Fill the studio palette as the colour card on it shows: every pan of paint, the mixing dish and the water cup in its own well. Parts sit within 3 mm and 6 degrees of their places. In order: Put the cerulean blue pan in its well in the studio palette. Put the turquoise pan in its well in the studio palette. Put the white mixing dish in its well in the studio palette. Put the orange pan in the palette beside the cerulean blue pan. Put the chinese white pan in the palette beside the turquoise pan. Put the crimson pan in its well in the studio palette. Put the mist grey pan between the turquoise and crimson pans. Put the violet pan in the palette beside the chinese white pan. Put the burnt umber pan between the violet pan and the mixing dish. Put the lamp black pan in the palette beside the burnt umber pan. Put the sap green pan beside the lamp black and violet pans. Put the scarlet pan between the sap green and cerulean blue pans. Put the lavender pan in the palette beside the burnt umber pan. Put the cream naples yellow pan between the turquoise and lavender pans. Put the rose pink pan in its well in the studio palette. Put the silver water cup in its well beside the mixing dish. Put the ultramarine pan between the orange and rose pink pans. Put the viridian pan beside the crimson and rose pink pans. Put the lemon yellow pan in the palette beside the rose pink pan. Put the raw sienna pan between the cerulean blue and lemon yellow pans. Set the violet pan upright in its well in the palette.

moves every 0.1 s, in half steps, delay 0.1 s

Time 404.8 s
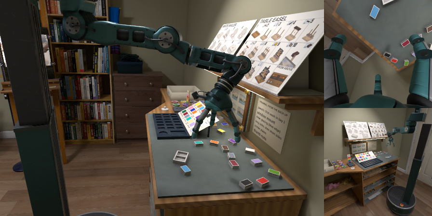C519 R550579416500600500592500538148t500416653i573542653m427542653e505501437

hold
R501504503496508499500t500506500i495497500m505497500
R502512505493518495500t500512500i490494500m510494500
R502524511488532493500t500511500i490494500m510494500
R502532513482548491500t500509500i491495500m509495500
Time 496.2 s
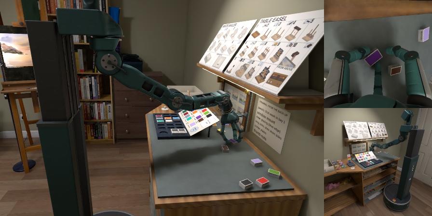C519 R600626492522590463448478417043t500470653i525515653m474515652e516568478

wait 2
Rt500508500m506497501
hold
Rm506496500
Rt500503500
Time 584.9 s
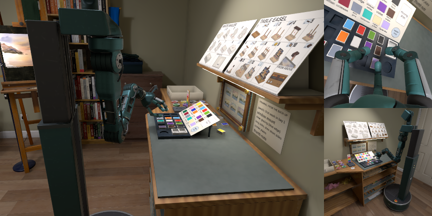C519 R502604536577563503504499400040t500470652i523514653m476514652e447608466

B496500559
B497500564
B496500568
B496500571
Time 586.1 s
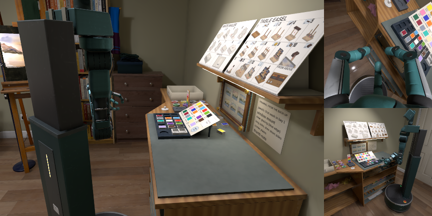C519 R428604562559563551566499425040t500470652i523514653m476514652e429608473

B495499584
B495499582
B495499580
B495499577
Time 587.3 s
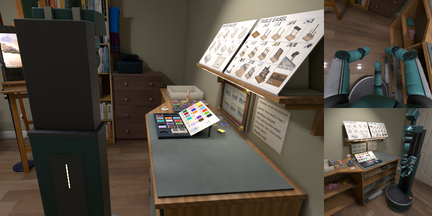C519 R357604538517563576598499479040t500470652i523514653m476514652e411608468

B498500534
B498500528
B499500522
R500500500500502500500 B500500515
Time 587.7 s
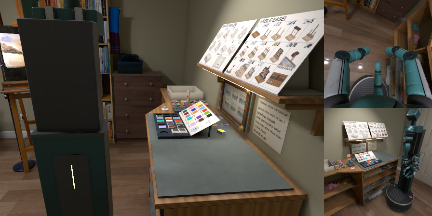C519 R348604531509563577599499489040t500470652i523514653m476514652e409608466

R502500502 B500500507
B501500502
B506500500
B513500500
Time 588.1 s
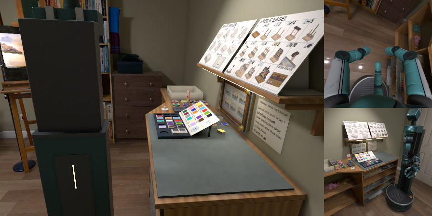C519 R346604530508563577599499490040t500470652i523514653m476514652e408608465

B520500501
B527500501
B533500502
B539500503
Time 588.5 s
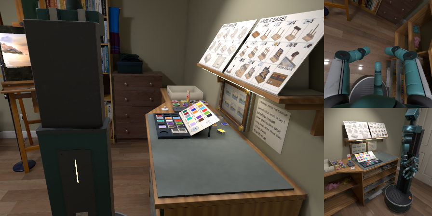C519 R345604540508563577599499490040t500470652i523514653m476514652e407608473

B544500503
B550500502
B555500501
B559500501
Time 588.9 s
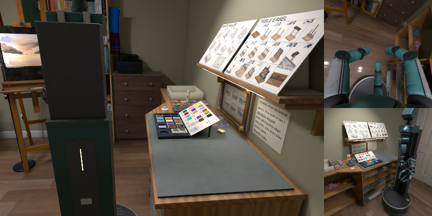C519 R342604559508563577599499490040t500470652i523514653m476514652e404608492

B562500501
B566500501
B569500501
B571500501
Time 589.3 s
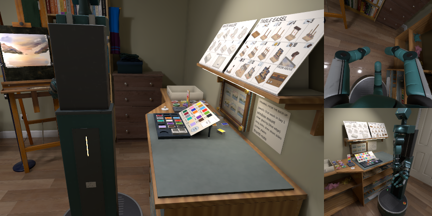C519 R338604587508563577600499490040t500470652i523514653m476514652e400608519

B572500501
B572500501
B572500500
B572500500
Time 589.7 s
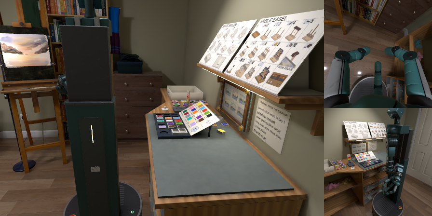C519 R334604618508563577600499490040t500470652i523514653m476514652e396608550

B571500501
B569500501
B566500501
B563500500
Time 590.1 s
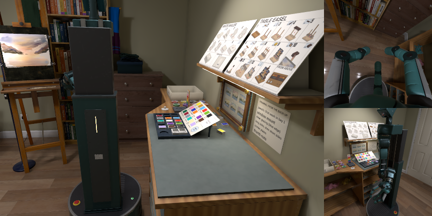C519 R329604648508563577600499491040t500470652i523514653m476514652e391608580

B560500500
B556500500
B551500501
B545500501
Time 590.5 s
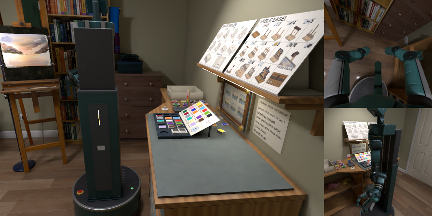C519 R325604674508563577600499491040t500470652i523514653m476514652e387608607

B539500500
B534500500
B528500500
B521500500
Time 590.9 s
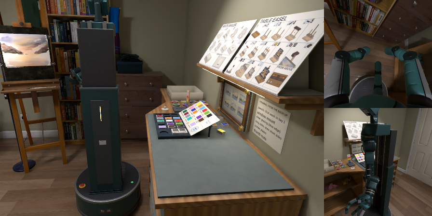C519 R323604690508563577600499491040t500470652i523514653m476514652e385608624

B514500500
B508500500
B502500498
B500500493
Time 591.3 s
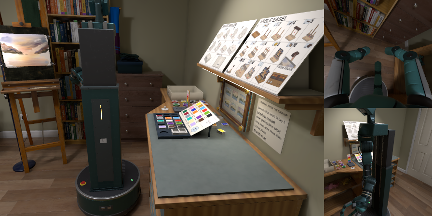C519 R322604695507563577600499491040t500470652i523514653m476514652e384608631

B500500485
B502500478
B502500472
B503500466
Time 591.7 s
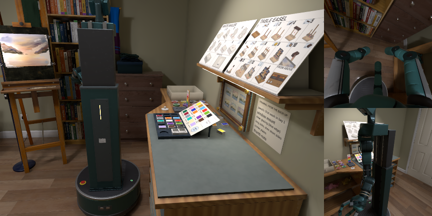C519 R326604698511563577599499486040t500470652i523514653m476514652e385608631

R502500502 B503500460
R502500500 B504500455
B504500449
B504500444
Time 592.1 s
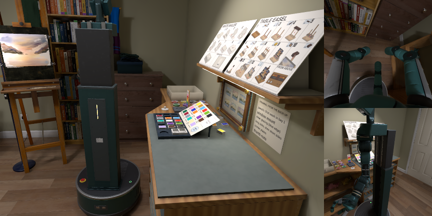C519 R338604708520563575597499474040t500470652i523514653m476514652e387608634

B504500439
B505500435
B505500430
R502500501 B506500427
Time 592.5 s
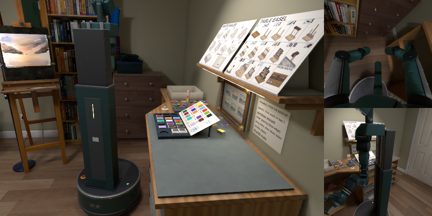C519 R357604719534563570590499456040t500470652i523514653m476514652e392608637

B506499423
B506499421
B506499419
B506499417
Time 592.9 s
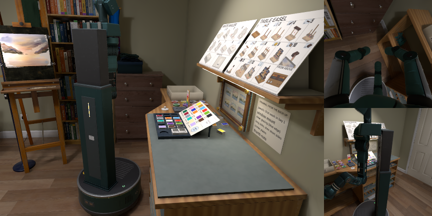C519 R385604728549563560577499437040t500470652i523514653m476514652e399608639

B506499416
B506499416
B507499416
B507499416
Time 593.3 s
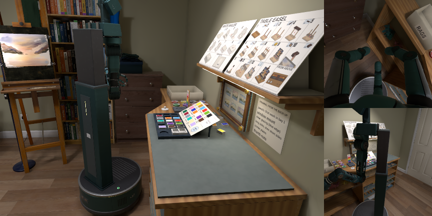C519 R415604729563563545559499419040t500470652i523514653m476514652e407608640

B506499417
B506499419
B506499422
B506499424
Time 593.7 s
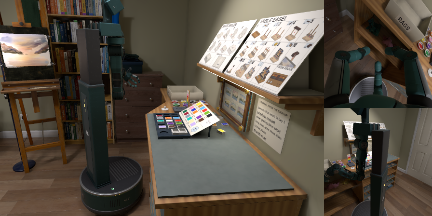C519 R445604723572563528537499407040t500470652i523514653m476514652e414608639

B505499427
B505499431
B505499435
B504499439
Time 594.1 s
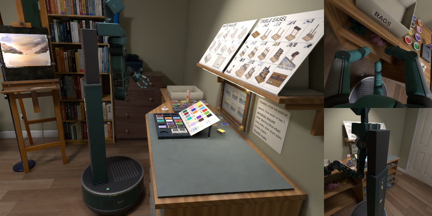C519 R469604712576563512516499401040t500470652i523514653m476514652e421608637

B504499444
B503499450
R498500501 B503499456
B503499461
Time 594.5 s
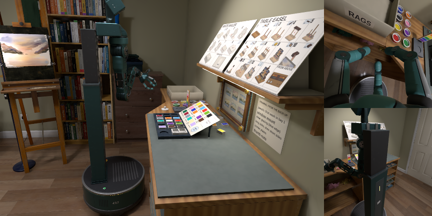C519 R485604701577563499499499400040t500470652i523514653m476514652e425608634

B502499467
B501499474
B501499480
B501499486
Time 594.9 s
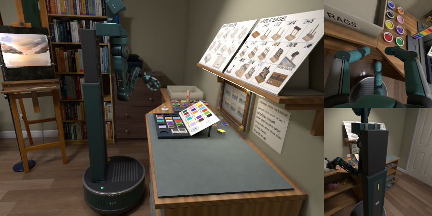C519 R492604693577563492490499401040t500470652i523514653m476514652e427608632

hold
R500500502
hold
hold
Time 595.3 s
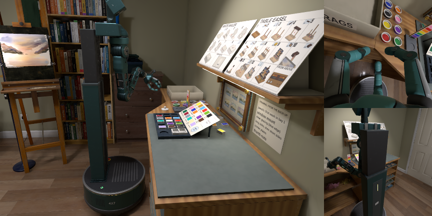C519 R494604692577563491488499401040t500470652i523514653m476514652e428608631

hold
hold
R500502500 B500500500
R500514500e500514500
R500530500e500530500
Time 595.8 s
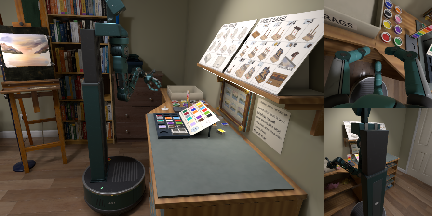C519 R494605692577563491488500401040t500470652i523514653m476514652e428608631

R500540500e500540500
R500540500e500542500
R500532500e502536502
R500516500e502520502
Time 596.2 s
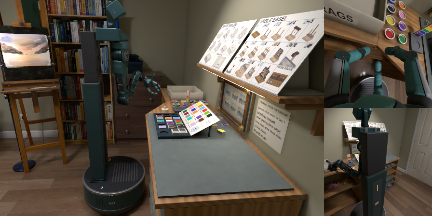C519 R494613692577563491488499401040t500470652i523514653m476514652e428616631

hold
hold
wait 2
Rt500489500i506504500m505497501
Rm510494496
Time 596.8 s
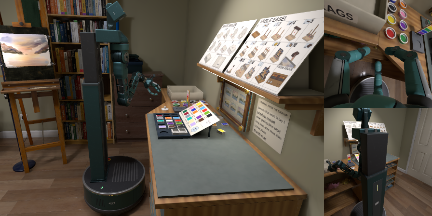C519 R494614692577563491488499401040t500470652i523514653m476514652e428618632

Rt500488500i506504500m510494496
Rt500489500i506504500m510494495
Rm510494495
Rt500495500m510495494
